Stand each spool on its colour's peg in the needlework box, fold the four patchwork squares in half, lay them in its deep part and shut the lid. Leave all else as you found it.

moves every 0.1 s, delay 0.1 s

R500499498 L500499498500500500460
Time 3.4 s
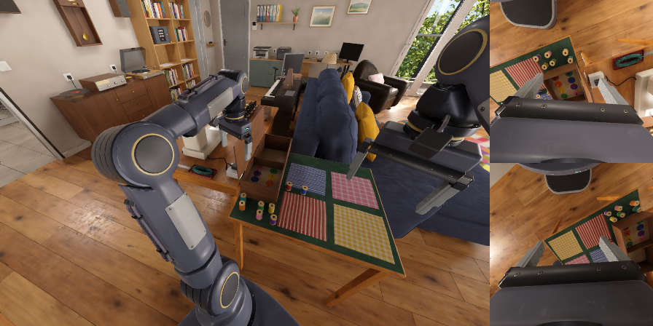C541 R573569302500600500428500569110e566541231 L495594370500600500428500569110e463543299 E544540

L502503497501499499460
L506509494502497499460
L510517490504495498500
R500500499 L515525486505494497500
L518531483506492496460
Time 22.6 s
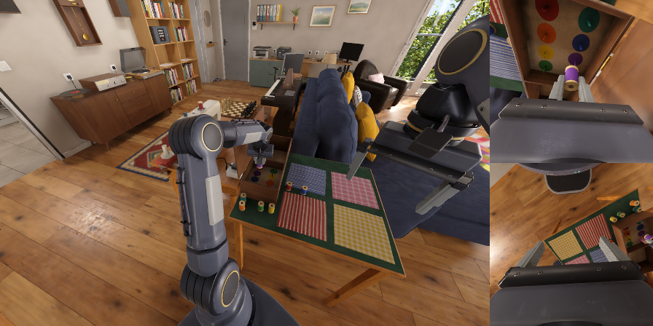C541 R573569302500600500428500569110e566541230 L521637406506594533401500517026e477552325 E544540

L497503506
hold
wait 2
L500499498
hold
L500501498
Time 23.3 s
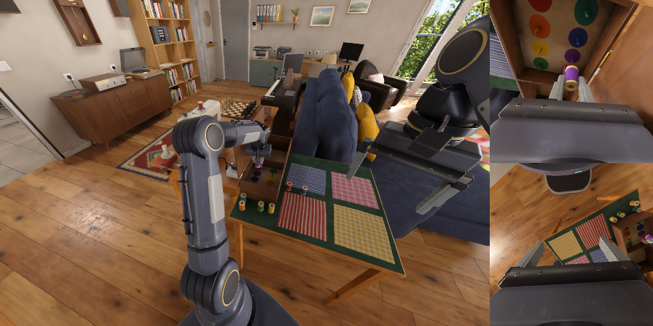C541 R573569302500600500428500569110e566541231 L520638408506594534401500517026e478553327 E544540

L500503498
L500505499
L499505499
L499505498
L500505498
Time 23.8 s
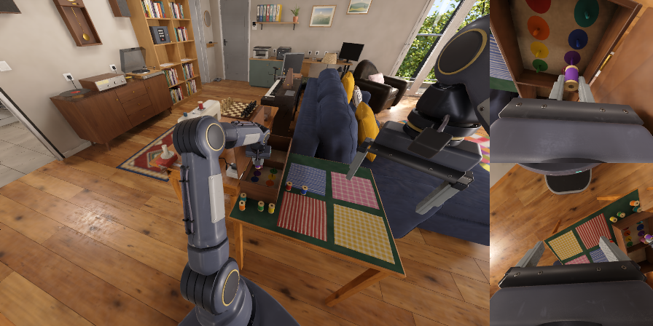C541 R573569302500600500428500569110e566541231 L520641408506594534402500517026e478554328 E544540

L500505499
L500505499
L500505498
L500505498
L500505499
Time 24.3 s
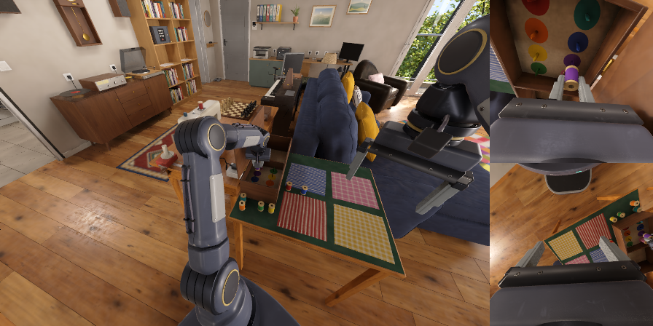C541 R573569302500600500428500569110e566541231 L520644408506594534401500517026e479554329 E544540

L500504499
L500504499
L500505499
L500505499
L500505499e498503504
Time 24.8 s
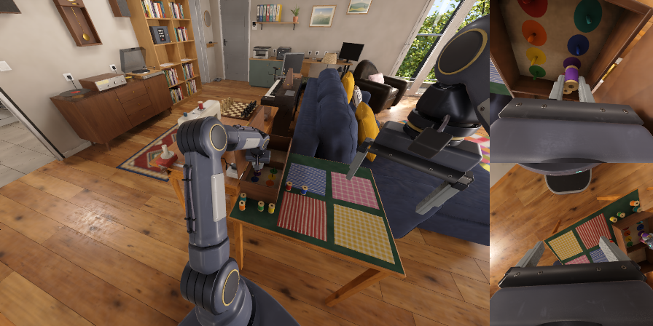C541 R573569302500600500428500569110e566541231 L520647408506594534401500517026e479555330 E544540

L500505499
L500505498
L501505498
L500505499
L500505499
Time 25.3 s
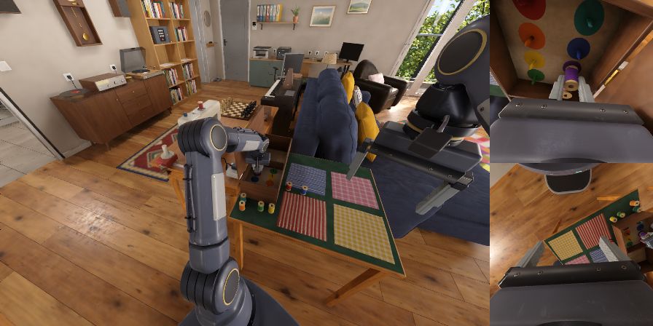C541 R573569302500600500428500569110e566541230 L520650408506594534401500517026e479556331 E544540

L500504499
L500502499
L500501499
hold
hold
L500500499500500500514
L500500499500500500513
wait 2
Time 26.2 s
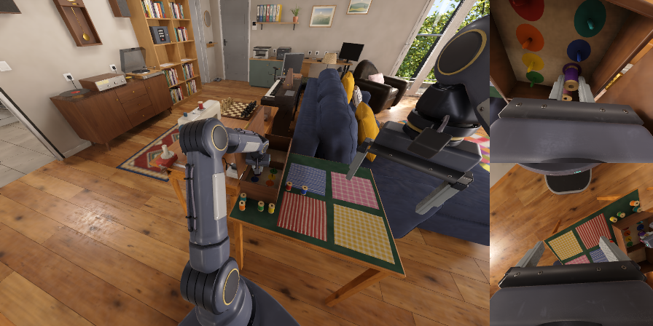C541 R573569302500600500428500569110e566541231 L520652408506594534402500517026e479557332 E544540

hold
hold
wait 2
L500490498
L501481496
L503469494
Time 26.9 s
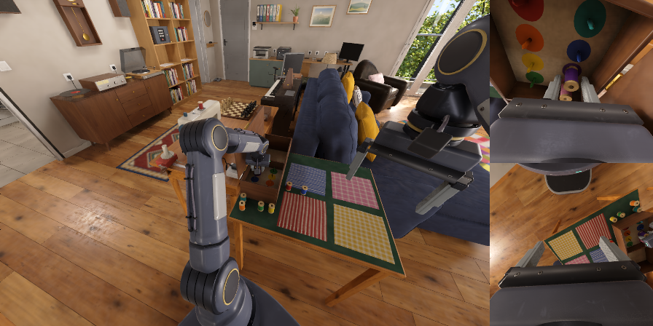C541 R573569302500600500428500569110e566541230 L520652408506594534401500517039e479557332 E544540

L505464489
L507469475500504500500
L508481459500508500500
L506491450500508500500
L502496447500506500500
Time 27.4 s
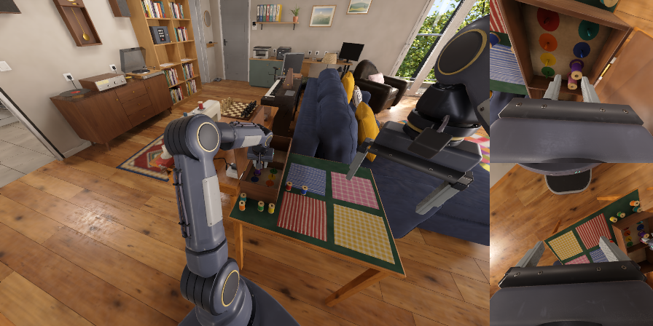C541 R573569302500600500428500569110e566541230 L523638398508594534403500523039e475550322 E544540

L500499445500505500500
L498501446500505500500
L498510450499505500500
L498520456499504500500
L499535470
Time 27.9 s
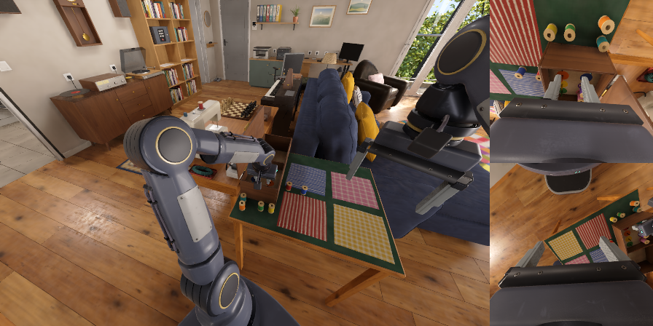C541 R573569302500600500428500569110e566541231 L523638372511594533405500532039e467544306 E544540

L500544484
L500545495
L500540498
L500534499
L500527500
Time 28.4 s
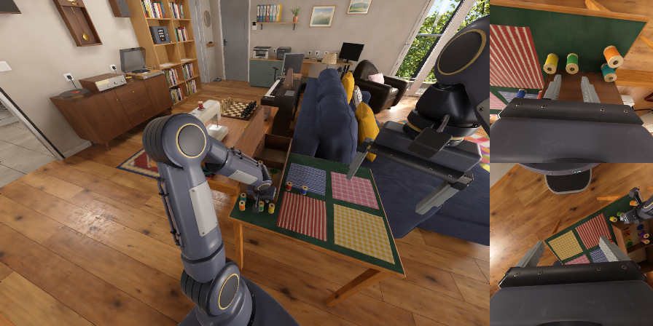C541 R573569303500600500428500569110e566541231 L523659364512594532406500534039e473546314 E544540

L500520500
L500514499e508506512
L500507499
hold
hold
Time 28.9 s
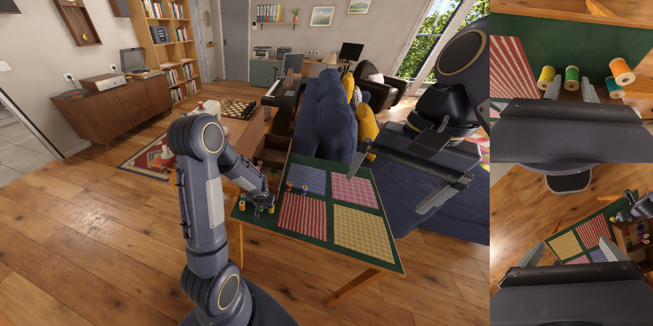C541 R573569302500600500428500569110e566541231 L523670364512594532406500534039e479550322 E544540

hold
L500499499500500500495
hold
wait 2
L500499499500500500495
hold
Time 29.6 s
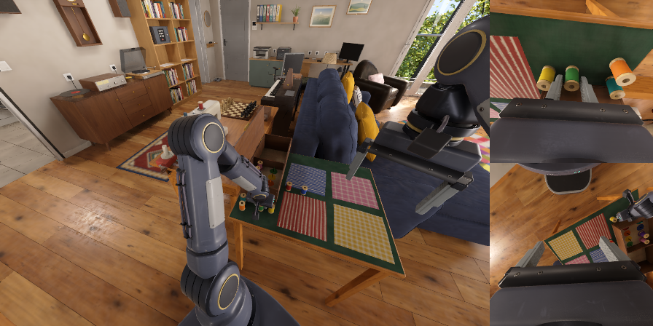C541 R573569302500600500428500569110e566541231 L523670364512594532406500534029e479550322 E544540

L500499499501500500495
hold
L500499499500500500495
hold
L500499499500500500495
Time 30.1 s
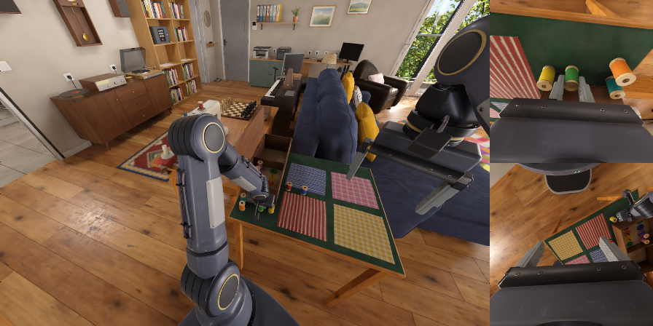C541 R573569302500600500428500569110e566541231 L523669364512594532406500534026e479549322 E544540

L500499499
L500499499500500500504
hold
hold
L500491499
L500482498
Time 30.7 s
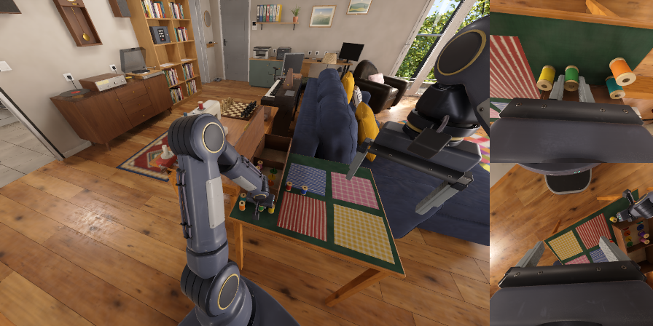C541 R573569302500600500428500569110e566541231 L523669364512594532406500534026e479550322 E544540

L499472498
L499465498
L499457498
L500454497
L500452498
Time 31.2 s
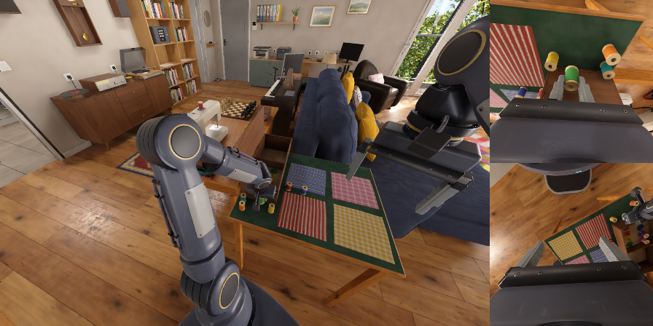C541 R573569302500600500428500569110e566541231 L523652364512594532406500534026e470545311 E544540

L501452501
L506458512
L511467525
L516483536
L518493542
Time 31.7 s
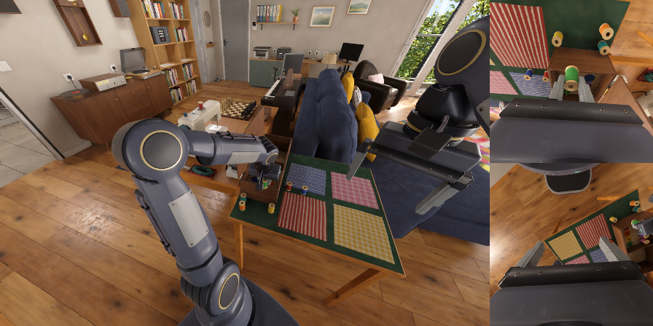C541 R573569303500600500428500569110e566541231 L526632371512594532406500534026e465543303 E544540

L518500544
L518500543
L518501543
L518503543
L517507541
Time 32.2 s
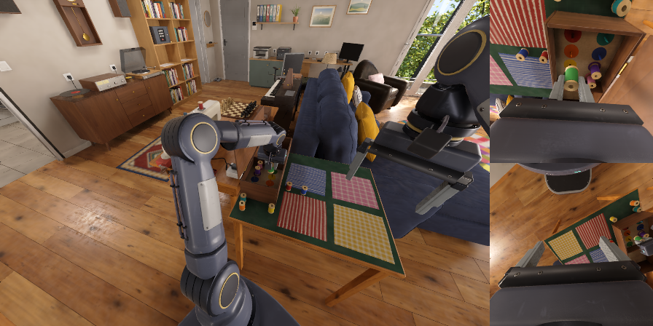C541 R573569302500600500428500569110e566541231 L535632393512594531406500534026e476549320 E544540

L515509536
L513510530
L510510524
L507508518
L504506512
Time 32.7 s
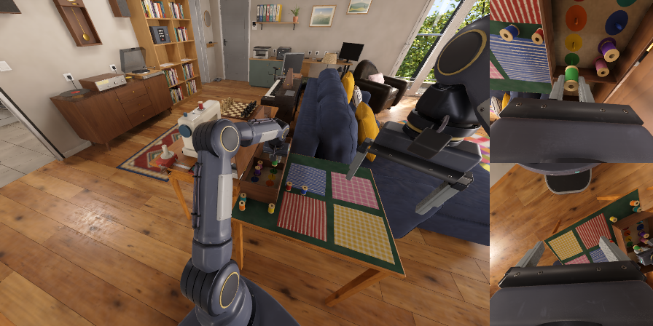C541 R572569302500600500428500569110e566541230 L542637410512594532406500534026e486558333 E544540

L502503505
hold
hold
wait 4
L501498498
hold
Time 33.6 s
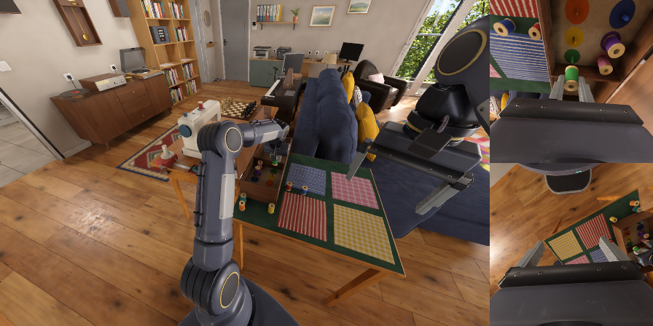C541 R572569302500600500428500569110e566541230 L543639413512594532406500534026e488560336 E544540

hold
hold
L500500499
L500503499
L499505499
L499505499
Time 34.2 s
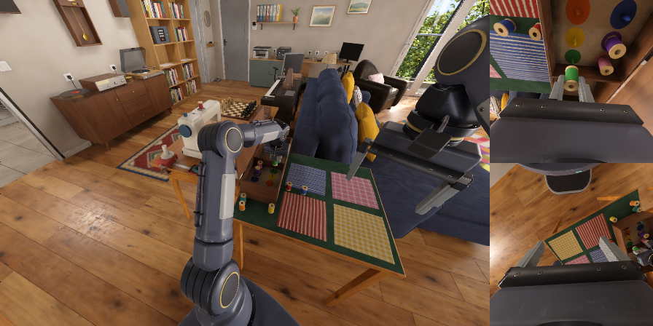C541 R572569302500600500428500569110e566541230 L543640412512594532406500534026e488561336 E544540

L500504499
L500504499
L500505499
L500505499
L500505498
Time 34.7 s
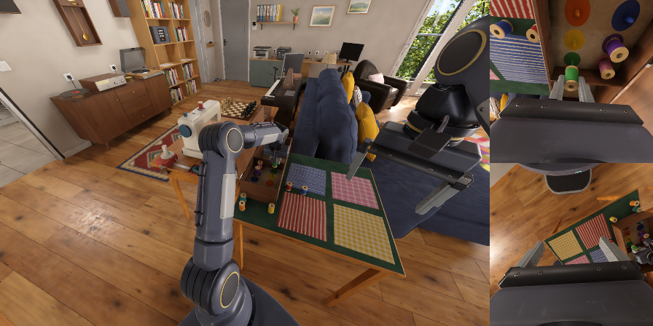C541 R572569302500600500428500569110e566541230 L543643413512594532406500534026e489561337 E544540

L500505498
L500505499
L500505499
L500505499
L500504499
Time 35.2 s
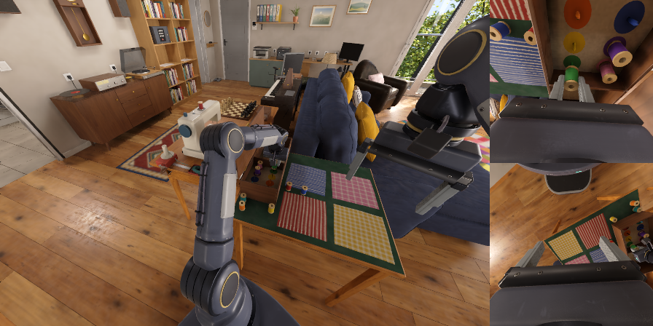C541 R572569302500600500428500569110e566541230 L543646412512594532406500534026e489562337 E544540

L500504499
L500504499
L500505498
L500505498
L500505499
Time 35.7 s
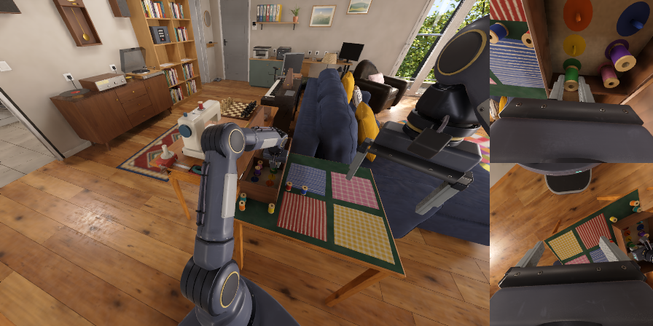C541 R572569302500600500428500569110e566541230 L543649412512594532406500534026e490563338 E544540

L500505499
L500505499
L500505498e498504503
L500504499
L499502499
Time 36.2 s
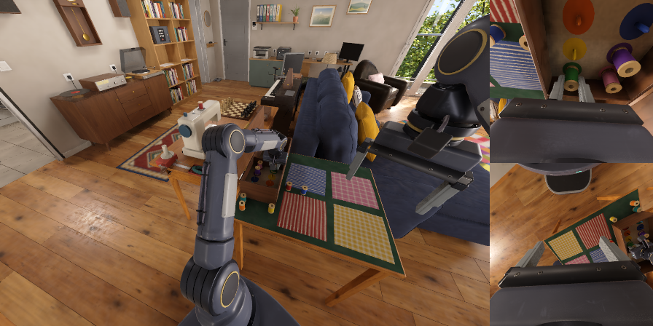C541 R572569302500600500428500569110e566541230 L543652412512594532406500534026e490564339 E544540

hold
hold
L500501499500500500516
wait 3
L500500499
hold
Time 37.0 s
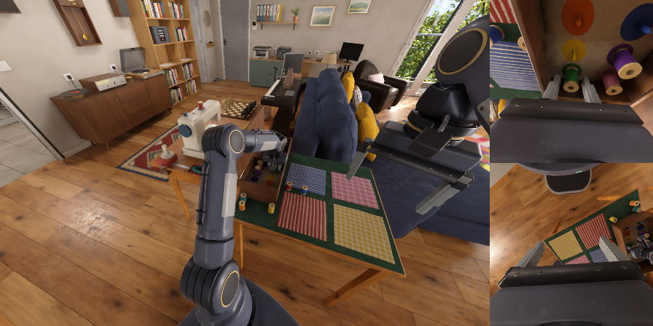C541 R573569302500600500428500569110e566541230 L543653413512594532406500534042e489564340 E544540

hold
hold
L500491498
L500481497
L500470495
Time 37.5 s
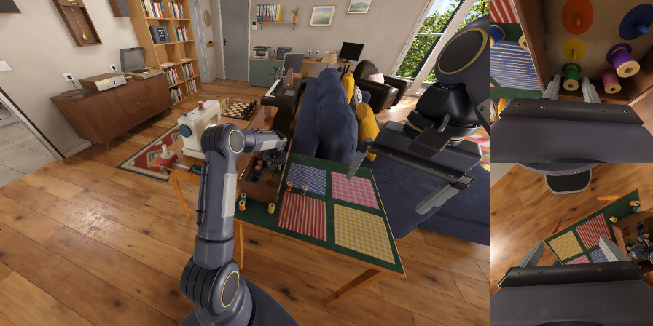C541 R572569302500600500428500569110e566541230 L543650412512594532406500534042e489564339 E544540

L498465491
L496470477
L494479462
L493490452
L492496449
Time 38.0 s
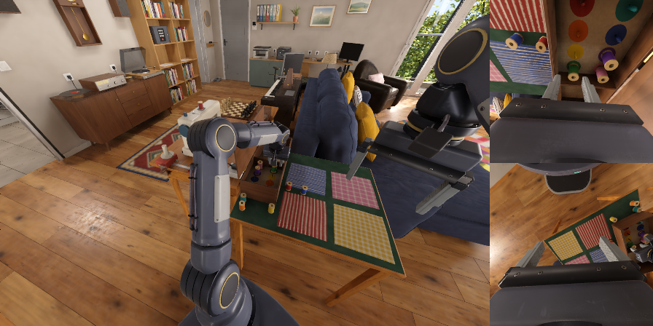C541 R572569302500600500428500569110e566541230 L541637401512594532406500534042e484556330 E544540

L492499449
L492499448
L492500448
L492502448
L493511452
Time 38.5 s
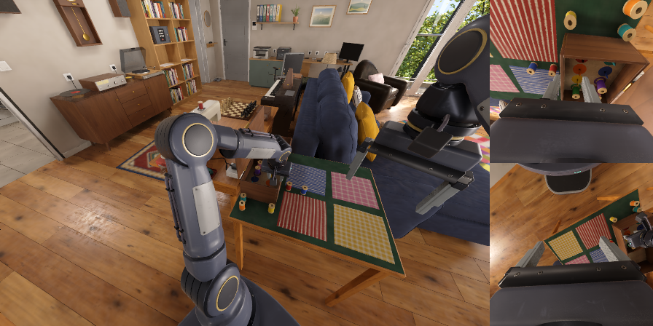C541 R573569302500600500428500569110e566541231 L537637375512594533406500534042e476546315 E544540

L494522458
L496535474
L498544487
L500545496
L500540498
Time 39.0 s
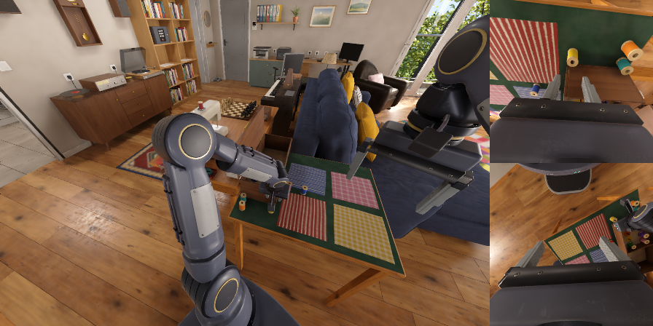C541 R573569303500600500428500569110e566541231 L535653361512594532406500534042e476545313 E544540

L500533499
L500526499e516509517
L500519500
L500514500
L500507499
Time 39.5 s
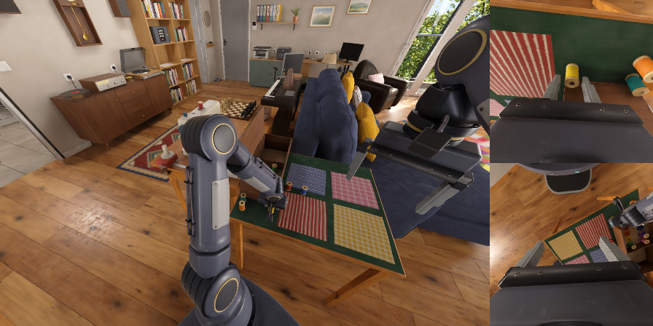C541 R573569302500600500428500569110e566541231 L535668361512594532406500534042e485550322 E544540

hold
hold
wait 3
L500499500
hold
L500500500
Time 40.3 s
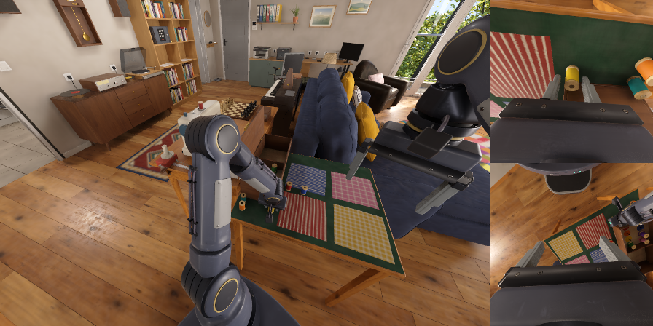C541 R573569302500600500428500569110e566541231 L535669361512594532406500534042e487551323 E544540

hold
hold
L500499499500500500495
hold
hold
L500499499500500500495
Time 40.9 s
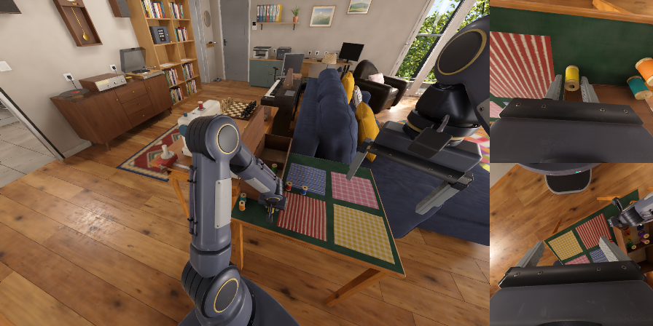C541 R573569302500600500428500569110e566541231 L535669362512594532406500534037e487551323 E544540

hold
L500499499501500500495
hold
L500499499500500500494
hold
